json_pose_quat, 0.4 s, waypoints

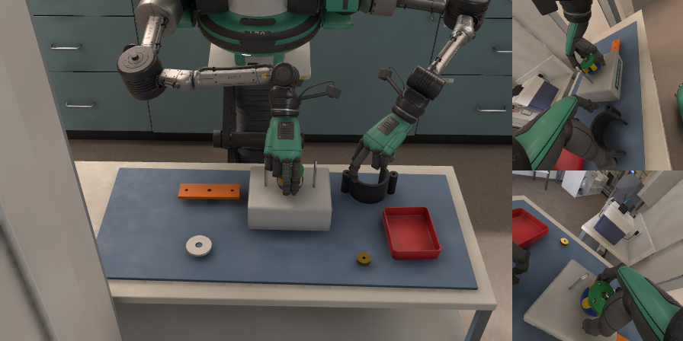R 506 82 925, -1 -1 -100, 100 0 -1, 66, tips 15 6 124, 24 87 125, 7 87 126, -10 41 66, -21 39 60. L 443 269 907, -1 0 -100, -58 82 0, 96, tips 15 8 124, 24 -102 125, 6 -103 125, -10 -40 60, -22 -41 54. Base. Camera 1473 50 1808, -75 -3 -67, -4 100 -1
{"right": {"position": [0.506, 0.082, 0.925], "rotation": [0.001, 0.708, 0.707, -0.005], "gripper": 0.066, "thumb": [0.015, 0.006, 0.124], "index": [0.024, 0.087, 0.125], "middle": [0.007, 0.087, 0.126], "ring": [-0.010, 0.041, 0.066], "little": [-0.021, 0.039, 0.060]}, "left": {"position": [0.443, 0.269, 0.907], "rotation": [0.003, 0.303, -0.953, 0.001], "gripper": 0.096, "thumb": [0.015, 0.008, 0.124], "index": [0.024, -0.102, 0.125], "middle": [0.006, -0.103, 0.125], "ring": [-0.010, -0.040, 0.060], "little": [-0.022, -0.041, 0.054]}, "base": [0.000, 0.000, 0.000]}

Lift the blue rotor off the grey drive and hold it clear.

{"right": {"middle": [0.006, 0.088, 0.126], "little": [-0.021, 0.039, 0.059]}, "left": {"position": [0.443, 0.269, 0.912], "rotation": [0.004, 0.303, -0.953, 0.000], "gripper": 0.095, "thumb": [0.015, 0.009, 0.124], "index": [0.024, -0.103, 0.126], "middle": [0.006, -0.104, 0.125], "ring": [-0.010, -0.040, 0.065], "little": [-0.022, -0.040, 0.058]}}
